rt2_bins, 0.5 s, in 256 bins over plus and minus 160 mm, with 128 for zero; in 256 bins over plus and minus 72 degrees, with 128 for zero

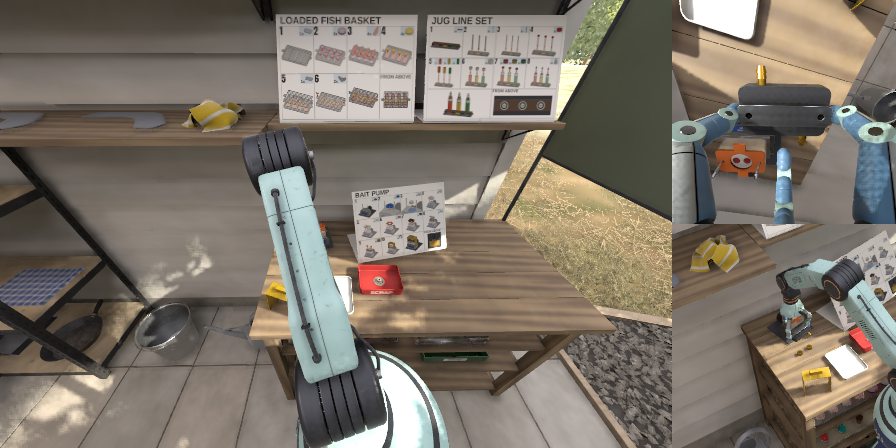R 120 -542 147, 0 0 -100, 97 -24 0, 78, tips 0 -56 147, 47 30 146, -26 15 144. Base. Head -90 38. Camera -26 124 718, 0 -79 -61, -100 0 0

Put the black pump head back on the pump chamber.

0 108 63 138 128 128 127 141 128 128 128 128 128 128 128 128 128 128 128 128 128 128
